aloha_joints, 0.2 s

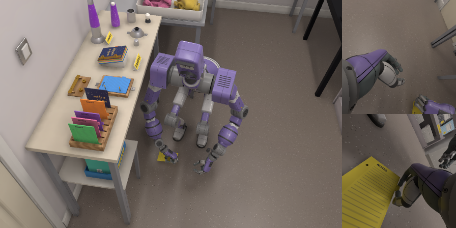R joints 51 21 -67 50 -52 17 21, 322 -64 38, 35 7 -94, -19 98 0, 8, tips 18 27 106, 19 57 108, 6 43 68, -10 41 61. L joints 22 24 -16 92 52 -28 39, 377 125 183, -2 -80 -60, -81 -34 48, 20, tips 15 -29 124, 23 -64 126, 6 -64 125, -10 -40 66. Torso joints 14. Base. Camera 1440 267 2012, -61 -19 -77, -31 95 2
[0.378, 0.428, -0.272, 1.599, 0.913, -0.487, 0.676, 0.21, 0.015, -0.029, 0.124, 0.023, -0.064, 0.126, 0.006, -0.064, 0.125, -0.010, -0.040, 0.066, 0.897, 0.364, -1.176, 0.878, -0.907, 0.295, 0.369, 0.08, 0.018, 0.027, 0.106, 0.019, 0.057, 0.108, 0.006, 0.043, 0.068, -0.010, 0.041, 0.061, 0.014, 0.000, 0.000, 0.000]

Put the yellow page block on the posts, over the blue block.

[0.399, 0.413, -0.313, 1.524, 0.974, -0.428, 0.625, 0.21, 0.015, -0.029, 0.124, 0.023, -0.064, 0.126, 0.006, -0.064, 0.125, -0.010, -0.040, 0.066, 0.924, 0.360, -1.213, 0.912, -0.947, 0.289, 0.346, 0.05, 0.018, 0.028, 0.105, 0.019, 0.053, 0.106, 0.006, 0.043, 0.068, -0.010, 0.041, 0.061, 0.014, 0.000, 0.000, 0.000]
